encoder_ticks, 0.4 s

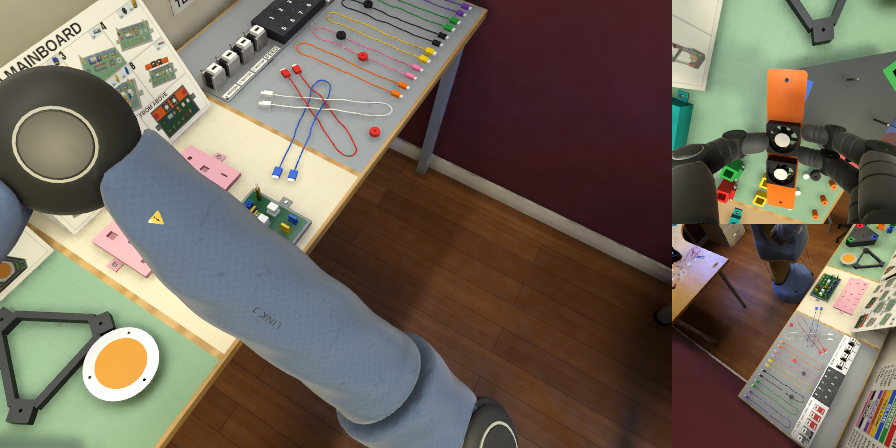R joints 133 6 -117 92 -66 40 -12, 745 108 862, 3 1 -100, -99 -12 -3, 34, tips 0 -29 159, 15 28 160, -15 26 160. Torso joints 321. Base. Camera 199 -91 1618, 17 -49 -85, -93 -37 3
3563,2119,717,3098,1294,2504,1911,34,0,-29,159,15,28,160,-15,26,160,321,0,0,2048

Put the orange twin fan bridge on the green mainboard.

3594,2157,763,3226,1315,2496,1903,19,0,-22,155,15,21,158,-15,22,158,322,0,0,2048
